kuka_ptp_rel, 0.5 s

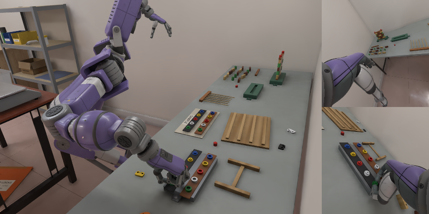R joints 148 127 -101 95 89 -62 -19, 277 -644 20, 0 0 -100, 97 -25 0, 5, tips 18 32 107, 19 60 109, 7 44 66, -10 41 59. L joints 53 101 31 118 103 -94 33, 391 349 309, 0 0 -100, -100 0 0, 96, tips 15 12 123, 21 -106 124, 4 -106 125, -13 -107 122. Torso joints 264. Camera 202 -1178 541, 9 90 -43, 99 -13 -6

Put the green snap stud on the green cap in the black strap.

R: GRIP(8.3)
R: SET_thumb({thumb_x 0.2, thumb_y -5.1, thumb_z 1.4})
R: SET_index({index_x -0.5, index_y 6.4, index_z 2.9})
